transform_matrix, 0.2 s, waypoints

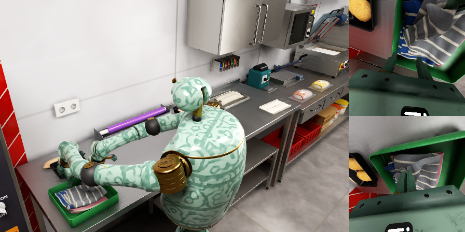R 534 41 94, 27 3 -96, -88 41 -24, 4. L 629 132 118, 24 0 -97, -89 40 -22, 50. Base. Camera -271 948 1105, 33 -81 -48, -92 -39 3
right matrix: -0.384 -0.882 0.273 0.534 -0.913 0.406 0.028 0.041 -0.136 -0.238 -0.962 0.094; gripper: 0.004
left matrix: -0.386 -0.889 0.244 0.629 -0.917 0.398 0.000 0.132 -0.097 -0.224 -0.970 0.118; gripper: 0.050
base: 0.000 0.000 0.000

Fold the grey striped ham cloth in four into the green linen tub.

right matrix: -0.384 -0.882 0.273 0.533 -0.913 0.406 0.029 0.041 -0.136 -0.238 -0.962 0.094; gripper: 0.005
left matrix: -0.386 -0.889 0.247 0.629 -0.917 0.398 0.000 0.132 -0.098 -0.227 -0.969 0.119
